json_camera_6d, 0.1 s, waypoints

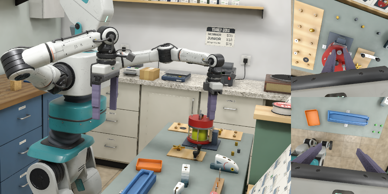R -140 48 1409, -5 97 23, -33 20 -92, 128. L 303 88 1897, -5 97 23, 13 24 -96, 26. Base. Camera 654, 5 -97 -23
{"right": {"position": [-0.140, 0.048, 1.409], "rotation": [0.943, 0.124, -0.307, -0.327, 0.201, -0.923], "gripper": 0.128}, "left": {"position": [0.303, 0.088, 1.897], "rotation": [0.991, 0.019, 0.136, 0.128, 0.236, -0.963], "gripper": 0.026}, "base": [0.000, 0.000, 0.000]}

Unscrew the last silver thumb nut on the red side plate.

{"right": {"position": [-0.140, 0.048, 1.409], "rotation": [0.943, 0.123, -0.308, -0.328, 0.206, -0.922], "gripper": 0.128}, "left": {"position": [0.303, 0.088, 1.898], "rotation": [0.963, 0.115, -0.243, -0.263, 0.215, -0.940], "gripper": 0.008}, "base": [0.000, 0.000, 0.000]}
